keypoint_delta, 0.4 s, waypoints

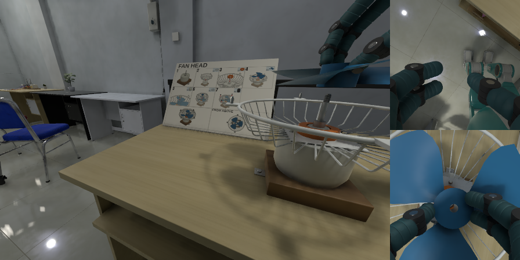R 220 -28 226, -34 92 20, 16 -16 98, 32, tips 0 -28 145, 12 18 146, -12 23 146. L -283 -99 129, 0 100 0, 99 0 13, 25, tips 0 22 145, 12 -21 146, -12 -21 146. Base. Camera 195, 0 34 94, 100 0 0

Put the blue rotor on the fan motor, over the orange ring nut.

R500512500496494516492499488t500513497i500492498m500487496 L500500500504500501495500500t500499501i500500500m500500500 B500500500
